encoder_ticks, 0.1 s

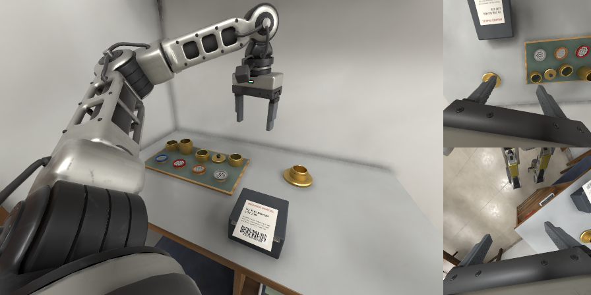R joints 123 41 -73 108 -51 115 -100, 306 -152 302, 0 0 -100, 0 100 0, 110. L joints 136 61 -112 95 -71 103 -138, 425 342 236, 10 2 -100, -16 99 1, 84. Torso joints 388. Base. Head 52 29. Camera 96 71 387, 54 68 -49, 78 -62 0
3448,2509,1214,3271,1471,3359,912,110,3595,2742,777,3133,1240,3221,475,84,388,0,0,2048,2634,2381

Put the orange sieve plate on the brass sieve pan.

3449,2509,1214,3272,1471,3360,913,110,3606,2852,771,3196,1185,3236,458,82,388,0,0,2048,2633,2382
